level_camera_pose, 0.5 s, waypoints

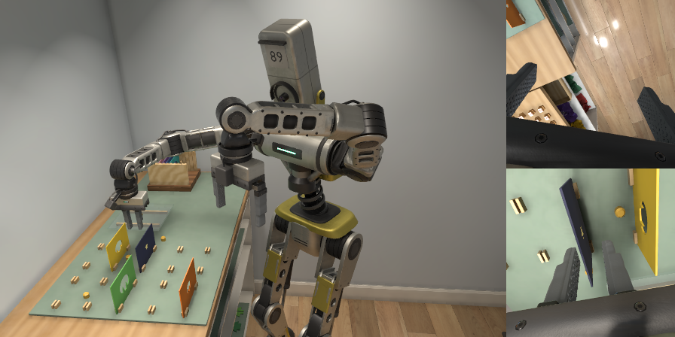R -422 702 1134, 1 100 6, -99 0 12, 26. L -47 429 737, 0 100 0, 72 0 -70, 110. Base. Camera 860, -2 41 91, 100 4 0
R395675534501600506401500512026 L488607434500600500572500430110 B500500500

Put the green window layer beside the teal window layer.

R394679490500600500401500512026
